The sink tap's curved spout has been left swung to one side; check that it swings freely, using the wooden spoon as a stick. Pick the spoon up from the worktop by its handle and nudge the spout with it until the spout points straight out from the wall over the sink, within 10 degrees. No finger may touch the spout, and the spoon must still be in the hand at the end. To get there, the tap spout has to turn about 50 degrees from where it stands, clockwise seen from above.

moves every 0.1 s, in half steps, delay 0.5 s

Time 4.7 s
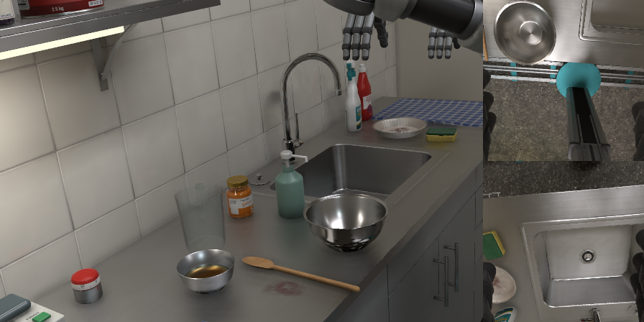C519 R639580683500600500440500420126t500425645i523574647m500574647r477574647e715501710 L567559602500600500560500580126t500576645i523426647m500426647r477426647e546516524

hold
Li500498499r500498499
Li500490495r500490495
Li500483491r500486493
Li500478487r500480489
Li500484490r500483489
Li500489492r500487491
Li500493494r500490492
Li500494496
Lt500499500i500496497m500501500
L494510492t500494500m500506500
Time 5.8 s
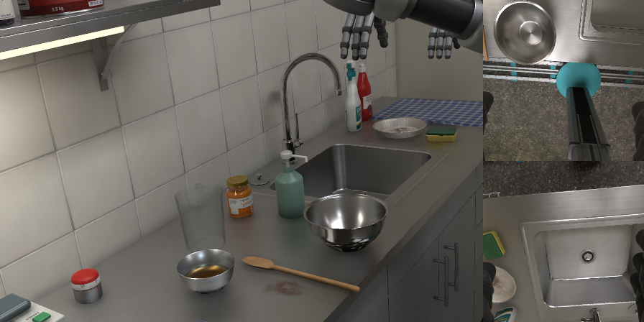C519 R639580683500600500440500420126t500425645i523574647m500574647r477574647e715501710 L567559602500600500560500580126t500576645i523415641m500426647r477416642e546516523

L483526479t500488500m500512500
L470544462t500488500m500512500
L459558448t500490500m500511500
L450568441t500492500m500511500
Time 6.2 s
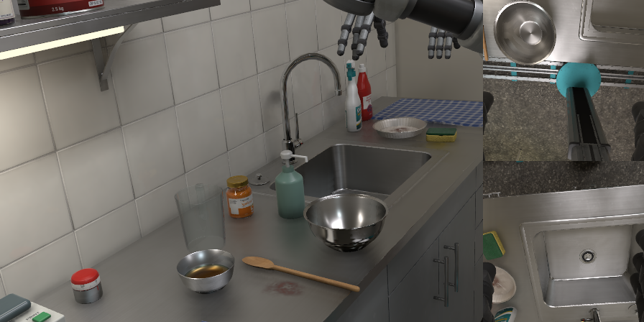C519 R639580683500600500440500420126t500425645i523574647m500574647r477574647e715501710 L567559602500600500560500580126t500576645i523401631m500426647r477400631e546516524

L448572437t500494500m500511500
L450574437t500494500m500511500e508544427
L450574439t500494499m500511498
L450572439t500493499m500511494
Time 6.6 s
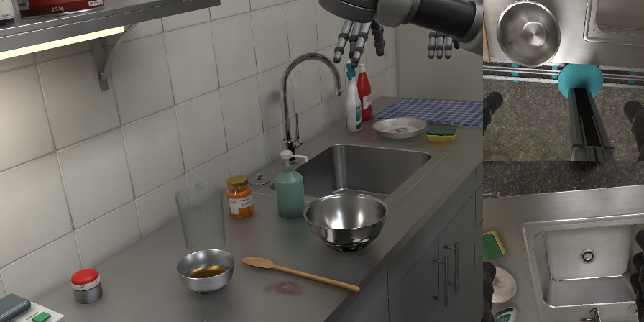C519 R639580684500600500440500420126t500425645i523574647m500574647r477574647e715501710 L563565598500600500560500580112t500566645i523398629m500437647r477398629e544521518

L448574437500498502500t500492499m500512489
L448574437t500491500m500513486
L448574437t500491497m500511489
L448574437t500491494m500511493
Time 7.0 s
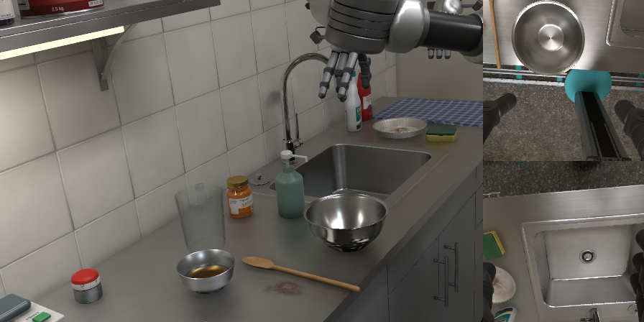C519 R639580683500600500440500420126t500425645i523574647m500574647r477574647e715501710 L552581584501600500560499580092t500558646i523398629m500449647r477398629e544532502

L450572437t500491491m500509498
L450574439t500490488m500506499e524522461
L452578441t500488488
L455582447500498500500t500490492
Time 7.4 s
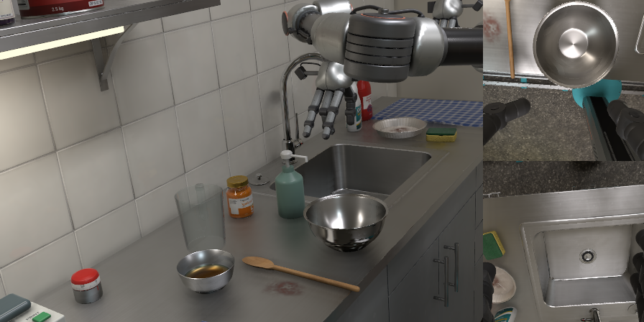C519 R639580683500600500440500420126t500425645i523574647m500574647r477574647e715501710 L541597571500600500560500580068t500551645i523398629m500465637r477398629e548542488

L461588452t500492496
L466590460t500494499
L474592467t500506504m500501500
L483594477t500496500
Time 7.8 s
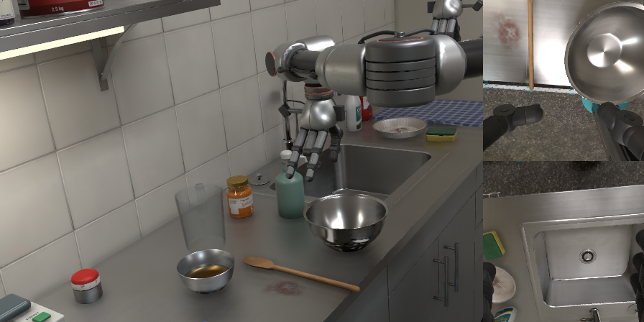C519 R639580683500600500440500420126t500425645i523574647m500574647r477574647e715501710 L530614557500600500560500580045t500539637i523398629m500476631r477398629e553549478

L487594485t500497500
L492592492e483514523
L496588496500500502500t500497499
L498572500
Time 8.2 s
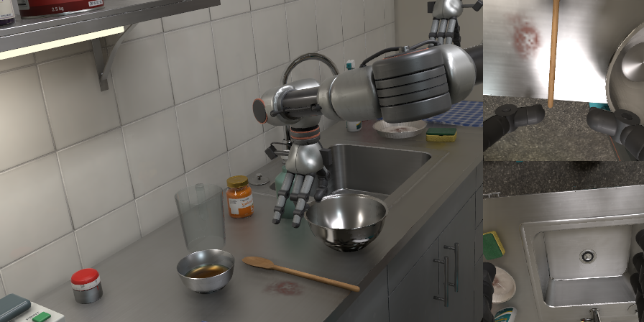C519 R639580683500600500440500420126t500425645i523574647m500574647r477574647e715501710 L521633546501600500559499581034t500528628i523398629m500477630r477397629e556554474

L502552500
L502528500
hold
L500500500
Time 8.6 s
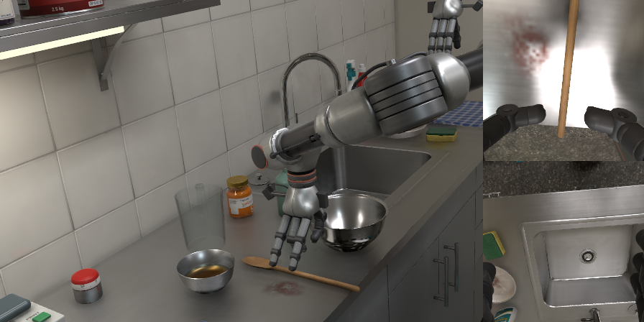C519 R639580683500600500440500420126t500425645i523574647m500574647r477574647e715501710 L518651542501600500559499581032t500527630i523398629m500477630r477397629e553558478

hold
hold
L498502504
L498504506
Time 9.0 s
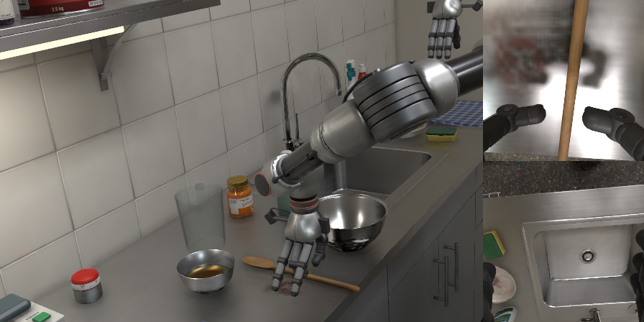C519 R639580683500600500440500420126t500425645i523574647m500574647r477574647e715501710 L517666542500600500559500581030t500525629i523398629m500477630r477397629e551562482

L498506508
L497506510500502500500
L496506508
L496508506
L498510504m500502500
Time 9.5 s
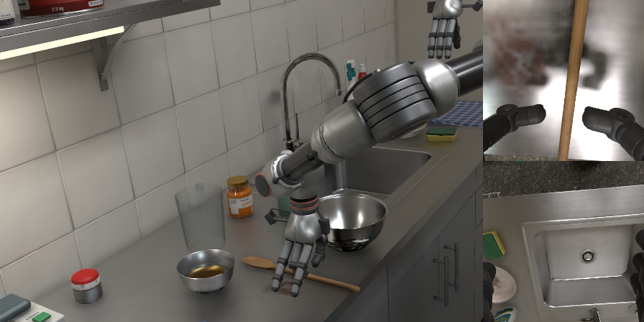C519 R639580683500600500440500420126t500425645i523574647m500574647r477574647e715501710 L517666542500600500559500581030t500525629i523398629m500477630r477397629e551562482

L500510502t500495498i500504503m500508497r500504503
L500510500t500499499i500500501m500503499r500500501
L500512500t500494498i500504503m500509497r500504503
L500512500t500500501i500497498m500496502r500498498
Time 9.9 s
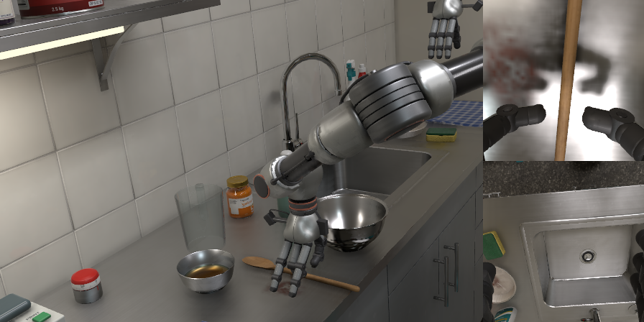C519 R639580683500600500440500420126t500425645i523574647m500574647r477574647e715501710 L517667544500600500560500580030t500525629i523398629m500477630r477397629e550562484

L500510498m500496502
L500510500r500497498
L500510500
L500510500
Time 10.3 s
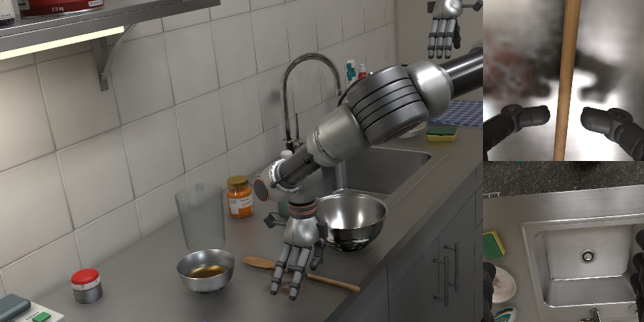C519 R639580683500600500440500420126t500425645i523574647m500574647r477574647e715501710 L516670545500600500560500580023t500523628i523400631m500482629r477400631e549563485

L500500500
Lt500501501m500499501
hold
hold
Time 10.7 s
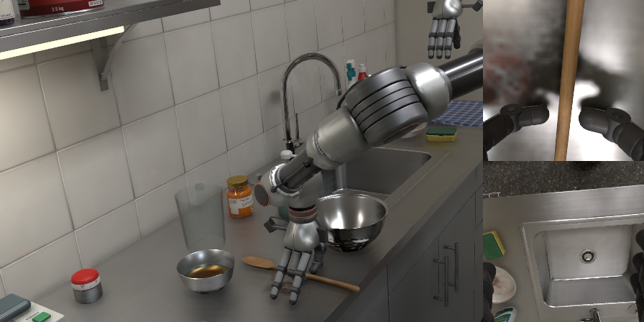C519 R639580683500600500440500420126t500425645i523574647m500574647r477574647e715501710 L516672544500600500560500580025t500522629i523397629m500480630r477398629e548564486

hold
hold
L500498500
L500494500t500497500m500502500
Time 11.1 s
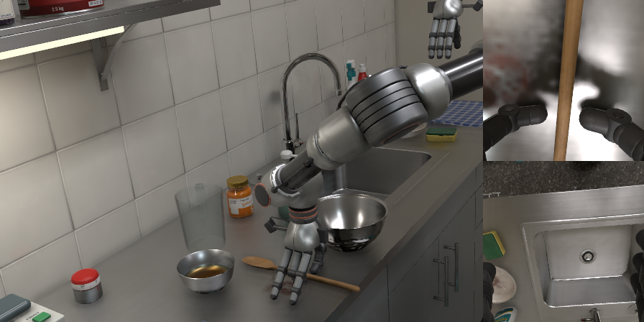C519 R639580683500600500440500420126t500425645i523574647m500574647r477574647e715501710 L517672544500600500560500580026t500523629i523397629m500479630r477397629e548565486

Lt500494500m500505500
hold
Lm500505500
Lt500497500m500505500
Lm500505500
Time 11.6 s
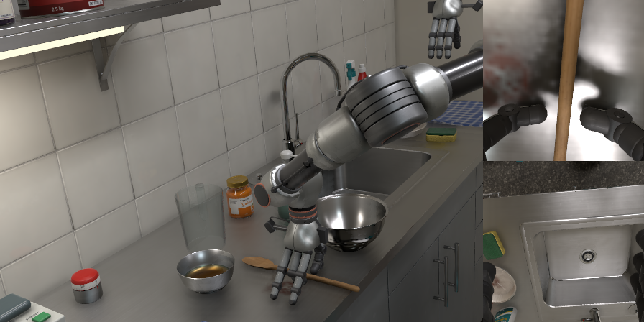C519 R639580683500600500440500420126t500425645i523574647m500574647r477574647e715501710 L516672544500600500560500580027t500523629i523397629m500479631r477397629e549564486

Lt500497500m500505500
Lt500496500m500505500
Lt500496500m500505500
Lt500496499m500505500
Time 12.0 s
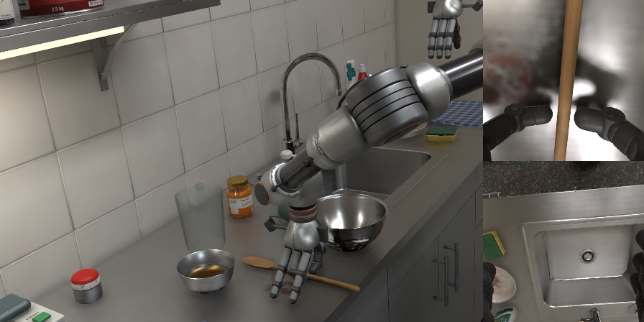C519 R639580683500600500440500420126t500425645i523574647m500574647r477574647e715501710 L517672544500600500560500580017t500518629i523397629m500484631r477397629e549564486

Lt500497497i500501501m500506496r500501501
Lt500490493i500504503m500517488r500503503
Lt500484487i500506506m500526478r500506505
Lt500483487i500507506m500527477r500508506
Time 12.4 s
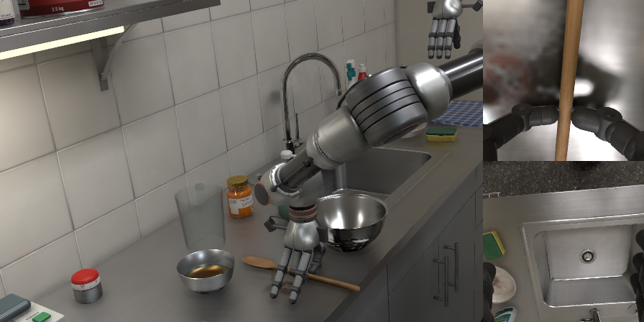C519 R639580683500600500440500420126t500425645i523574647m500574647r477574647e715501710 L516672544500600500560500580009t500515630i523397629m500489631r477397629e549564486

Lt500481487i500506505m500528477r500507505
Li500506505m500529477r500506505
Li500506505r500507505
Li500507505m500529476
hold
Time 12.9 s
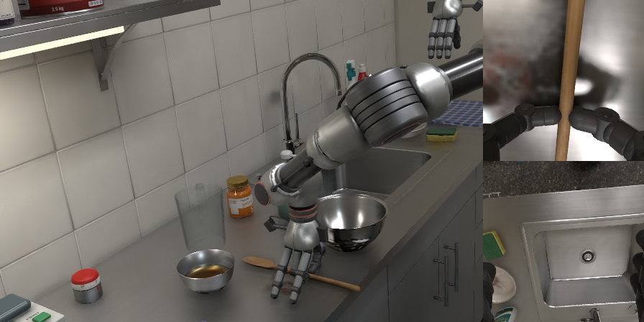C519 R639580683500600500440500420126t500425645i523574647m500574647r477574647e715501710 L516672544500600500560500580005t500513628i523401632m500491630r477400631e549564486

L500500500
L502488502
L502470502502500500500
L500446500i500503502m500529475r500499500
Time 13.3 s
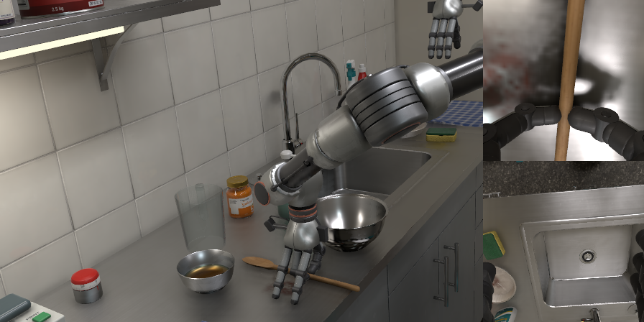C519 R639580683500600500440500420126t500425645i523574647m500574647r477574647e715501710 L516671544500600500560500580004t500513629i523405636m500491631r477405636e549564486

L500424500
L500406500
L500398500
L502396506i500501501r500501500
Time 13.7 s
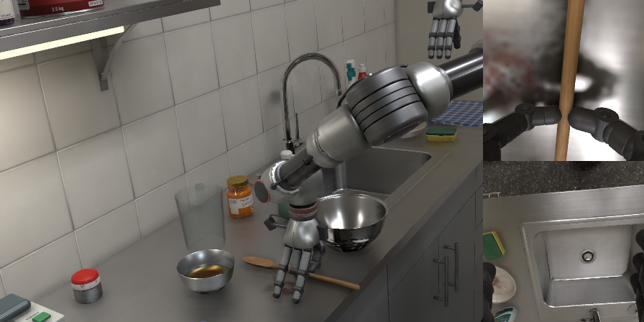C519 R639580683500600500440500420126t500425645i523574647m500574647r477574647e715501710 L517670544500600499560501580004t500513629i523409639m500491631r477412640e549564485

L505396516
Re500500500 L512402531e498474502
L519412547i500499499r500504502e489472517
L526426565500496502500r500505503
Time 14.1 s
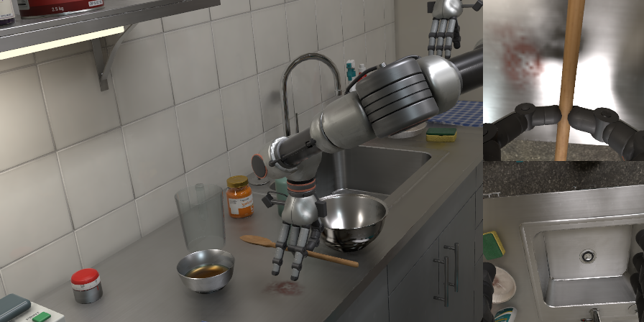C519 R639580683500600500440500420126t500425645i523574647m500574647r477574647e715501710 L517654544499600500560500580004t500513629i523412641m500491631r477412641e552559479

L533442578500490504500
L537460588502488504500m500529474r500504502
L540476594502488504500
L540488598502490504500e465480576
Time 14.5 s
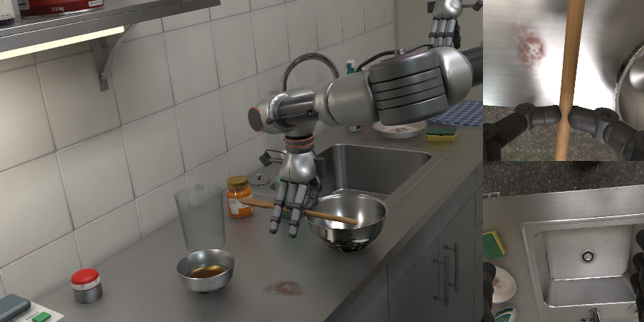C519 R639580683500600500440500420126t500425645i523574647m500574647r477574647e715501710 L518632548499600500560500580004t500513629i523413641m500491631r477413641e554554476

L540494598502490504500r500502500e467482580
L540496596504490504500e471484586
L542496596504490504500t500482487r500502501
L542494596502490504500
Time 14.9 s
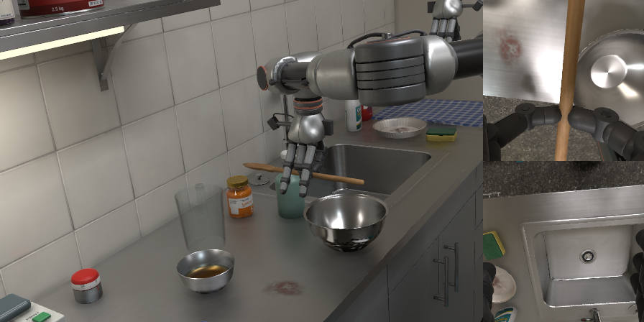C519 R639580683500600500440500420126t500425645i523574647m500574647r477574647e715501710 L525618564496600501555501584004t500513629i523415643m500491631r477418644e549549485

L542494598502490504500
L542494598504492504500
L540496596504492504500e498484602
L540496596502490504500e504484604
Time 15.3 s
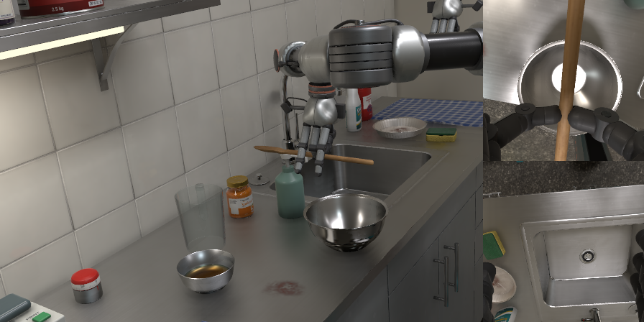C519 R639580683500600500440500420126t500425645i523574647m500574647r477574647e715501710 L534617586493600502548502588004t500513629i523415643m500491631r477421644e542545503

L542494596502490504500
L542494598504492506500
L542494596504492506500
L542494596502490504500
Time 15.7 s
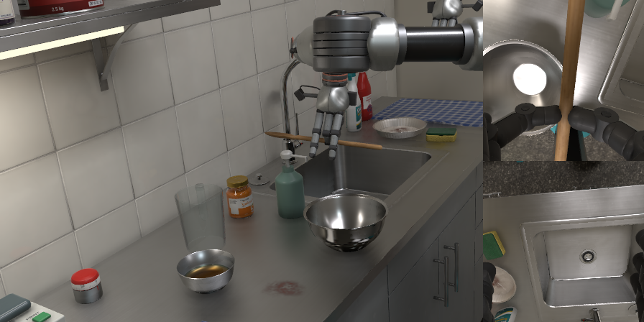C519 R639580683500600500440500420126t500425645i523574647m500574647r477574647e715500710 L543615607490599503541502591004t500513629i523415643m500491631r477422645e538543524

L540494596502490504500
L540496596504490506500
L540496596504492506500
L537494588504492504500
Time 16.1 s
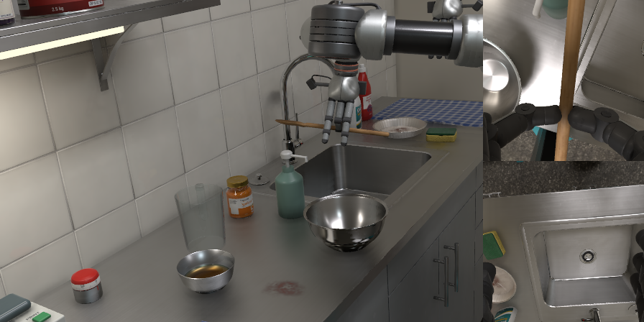C519 R639580683500600500440500420126t500425645i523574647m500574647r477574647e715501710 L552614629486599503534501594004t500513629i523415643m500491631r477422645e540541548

L532494574504492504500
L523496555502494504500
L514498535
L507500516
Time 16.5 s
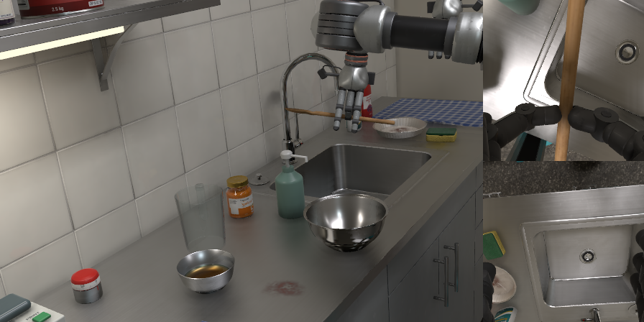C519 R639580683500600500440500420126t500425645i523574647m500574647r477574647e715501710 L561613650483598504527501596004t500513629i523415643m500491631r477422645e547541570

L502500504
hold
hold
hold
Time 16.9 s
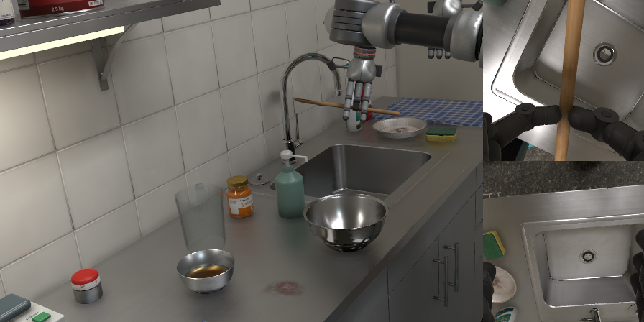C519 R639580684500600500440500420126t500425645i523574647m500574647r477574647e715501710 L568612667480598504521501598004t500513629i523415643m500491631r477422645e557542586

B500495500
B500486500
B500476500
B500467500
